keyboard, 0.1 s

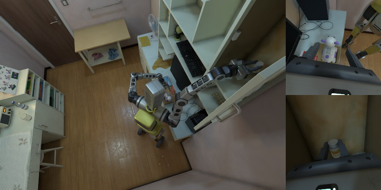R 574 621 468, 98 -10 16, 15 -4 -99, 31. L 163 1419 736, 36 66 -66, -93 20 -30, 86. Base. Camera 1632, -7 89 44, 100 8 0

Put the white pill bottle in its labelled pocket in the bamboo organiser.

R> a13 r11 s7 k3 l2 x9 L> a5 r17 s9 k1 l3
